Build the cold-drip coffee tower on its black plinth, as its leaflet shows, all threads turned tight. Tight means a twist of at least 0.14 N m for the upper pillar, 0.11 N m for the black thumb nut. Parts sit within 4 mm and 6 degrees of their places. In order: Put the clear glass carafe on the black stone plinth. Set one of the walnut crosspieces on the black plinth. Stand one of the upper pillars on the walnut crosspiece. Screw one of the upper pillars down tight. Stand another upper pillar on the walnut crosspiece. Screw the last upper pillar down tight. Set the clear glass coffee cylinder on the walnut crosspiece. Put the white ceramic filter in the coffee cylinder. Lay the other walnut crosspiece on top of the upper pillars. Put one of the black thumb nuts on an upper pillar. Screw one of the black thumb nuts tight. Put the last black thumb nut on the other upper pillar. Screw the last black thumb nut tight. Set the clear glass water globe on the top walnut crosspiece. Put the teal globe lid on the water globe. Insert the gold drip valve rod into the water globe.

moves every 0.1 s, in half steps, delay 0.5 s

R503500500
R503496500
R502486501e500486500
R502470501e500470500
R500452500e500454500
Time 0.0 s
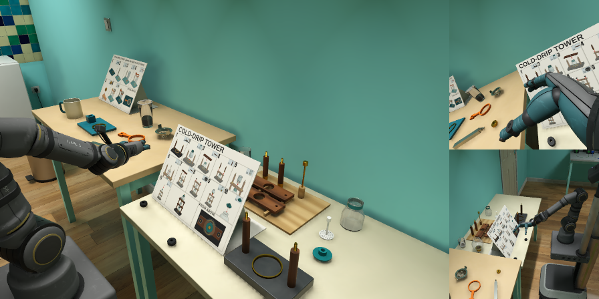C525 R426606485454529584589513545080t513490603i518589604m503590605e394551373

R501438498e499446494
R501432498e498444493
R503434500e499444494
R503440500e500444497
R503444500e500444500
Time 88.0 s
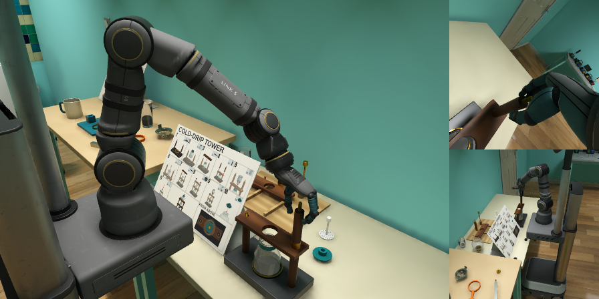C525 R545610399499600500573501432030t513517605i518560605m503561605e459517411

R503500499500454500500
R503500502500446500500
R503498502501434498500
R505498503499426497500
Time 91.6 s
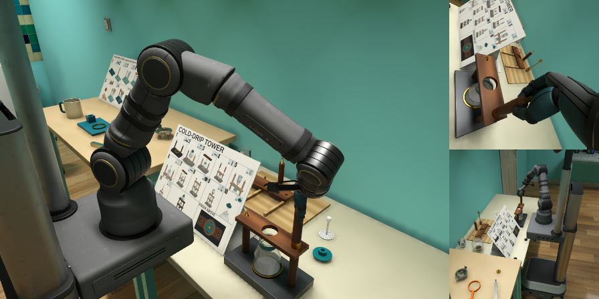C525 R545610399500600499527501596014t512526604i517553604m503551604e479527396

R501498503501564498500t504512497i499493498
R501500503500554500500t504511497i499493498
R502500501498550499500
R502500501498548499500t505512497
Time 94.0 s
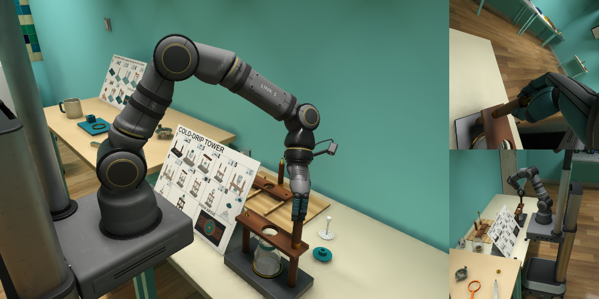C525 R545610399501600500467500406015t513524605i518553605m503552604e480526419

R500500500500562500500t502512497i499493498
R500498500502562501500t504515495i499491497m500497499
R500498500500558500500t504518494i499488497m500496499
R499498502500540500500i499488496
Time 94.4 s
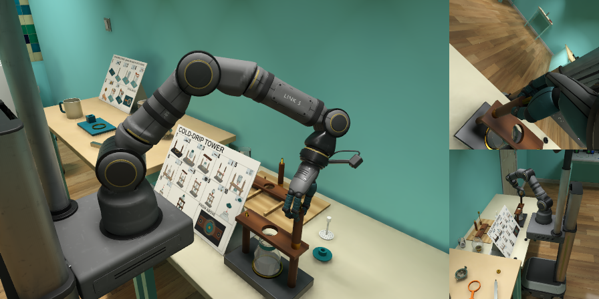C525 R545610399500600500423500436016t514525605i518554605m503553604e490534419

R500498500500522500500t506518494
Rt507516495i499490497
Rt507514496i499491497m500498499
Rt507513496i499492497
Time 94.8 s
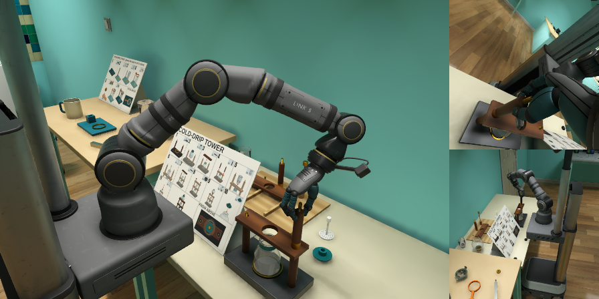C525 R545610399500600500406500467015t512526604i518554605m503552604e495539417

Rt507511497i499493498m500499500
Rt507510497
hold
R498498499t505510498
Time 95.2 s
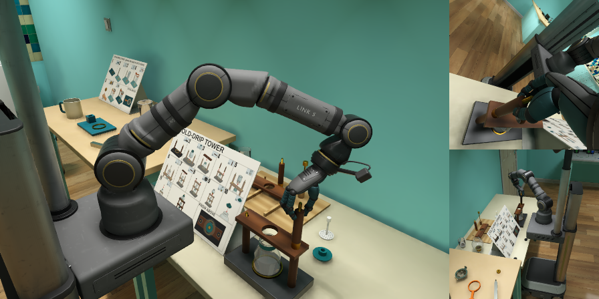C525 R545610399500600500402500480014t511526604i519554605m503551604e496540415

Rt503509498
hold
R498500499
Rt502509498i499495499
Rt502508498m501500500
Rt501507498
Rt501504499i500498499
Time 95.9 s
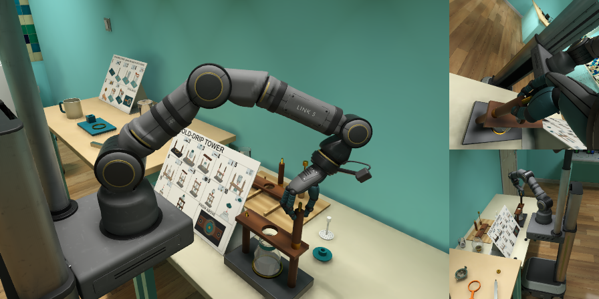C525 R545610399500600500402500480015t514525604i518554605m503552604e496540415

Rt501500500i501500500m499500500
R500500500500498500500t501499500i500501500m499501500
Rt501499500i500502500m499502500
R500500500500468500500t500498500i500503500m500503500
R500498500500426500500t500497500i500504500m500504500
R500498500500384500500t500495500i500505500m500506501e452452521
R500498500500362500500t499496500m500506501
R500498500500354500500
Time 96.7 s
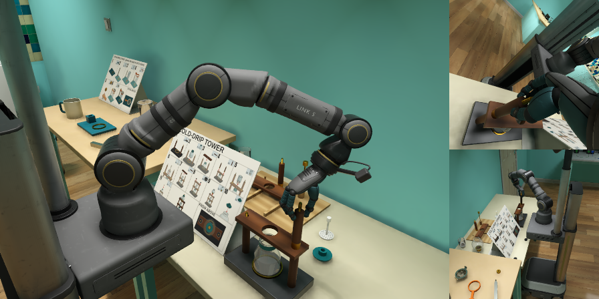C525 R545610399500600500402500480018t514523605i519554605m503552604e496540415

R500498500500352500500i499501500m501502500
R499498502500350500500
R500500500500350500500
R500500500500350500500
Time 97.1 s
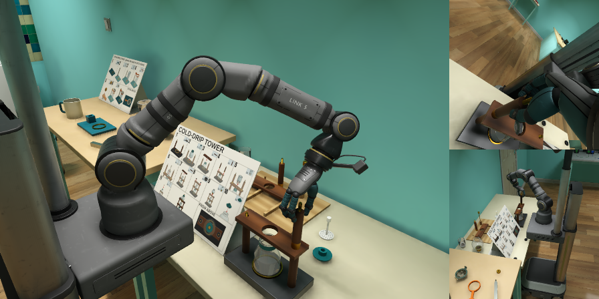C525 R545610399500600500419500442027t514519605i518559605m503558605e493537418

R501500503500352500500
R501500503500358500500
R501500503500368500500
R501500503500380500500
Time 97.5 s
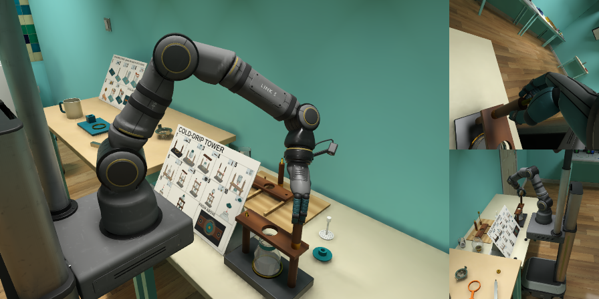C525 R545610398500600500489500401031t513517605i518561605m504561605e479526418

R502500501500404500500
R502498501501428498500
R503498499501446498500
R503498499499454497500
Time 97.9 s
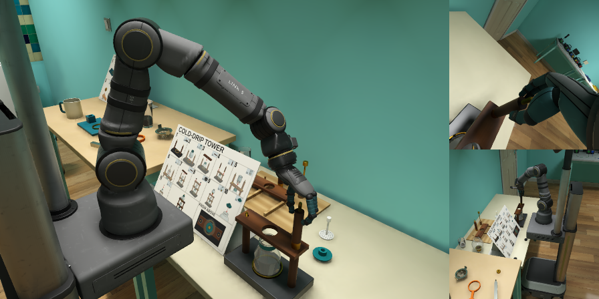C525 R545610398500600500558500419031t513517605i517561605m504561605e464518413

R503500499498456499500
R501500498498456499500
R501502498506456502500
R502502497523460501500
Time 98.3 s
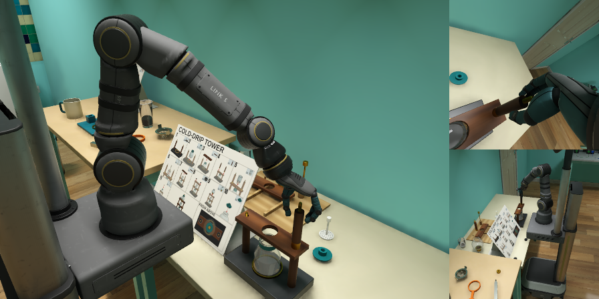C525 R545610399499600500595501468031t513517605i517561605m504561605e457517409

R505500496538464501500
R508500496548466500500
R511500495562462505500
R510504492574454511500
